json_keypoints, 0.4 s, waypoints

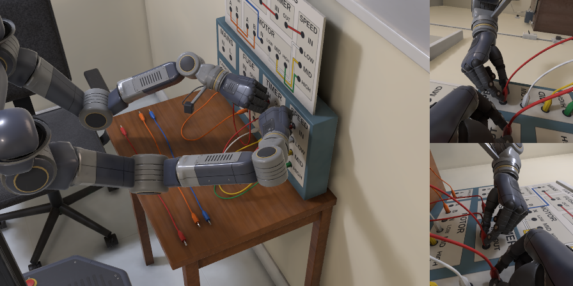R 682 -198 211, 74 31 -60, -3 90 43, 0, tips 16 36 124, 18 58 126, 7 45 63, -10 43 56, -22 42 51. L 679 -110 196, 74 -31 -59, 3 90 -44, 0, tips 16 -37 124, 17 -59 126, 7 -45 63, -10 -43 56, -22 -41 51. Base. Camera 137 -1064 1120, 27 67 -69, 91 -41 -3
{"right": {"points": [592.9, -235.2, 282.5, 682.3, -207.4, 206.8, 681.7, -189.3, 215.3], "thumb": [16.4, 36.4, 123.8], "index": [18.0, 58.0, 126.0], "middle": [6.9, 44.7, 62.9], "ring": [-10.2, 42.8, 56.0], "little": [-21.7, 41.9, 51.1]}, "left": {"points": [589.4, -73.0, 267.1, 678.8, -101.4, 191.6, 678.2, -119.4, 200.3], "thumb": [15.6, -37.0, 124.0], "index": [17.3, -58.6, 125.8], "middle": [6.7, -45.5, 62.6], "ring": [-10.0, -43.4, 55.7], "little": [-22.0, -41.4, 51.0]}, "base": [0.0, 0.0, 0.000]}

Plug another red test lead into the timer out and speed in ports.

{"right": {"points": [600.5, -234.5, 281.2, 689.9, -206.8, 205.5, 689.4, -188.7, 214.1], "thumb": [17.1, 54.5, 117.0], "index": [19.0, 38.6, 118.3], "middle": [6.8, 44.8, 64.5], "ring": [-10.3, 43.0, 55.6], "little": [-21.3, 41.9, 51.2]}, "left": {"points": [596.3, -71.7, 266.1, 685.8, -100.0, 190.6, 685.3, -117.9, 199.4], "thumb": [16.1, -55.1, 117.1], "index": [19.2, -39.6, 118.1], "middle": [6.6, -44.6, 62.7], "ring": [-10.2, -43.7, 55.3], "little": [-21.6, -41.4, 51.1]}, "base": [0.5, 0.0, 0.001]}
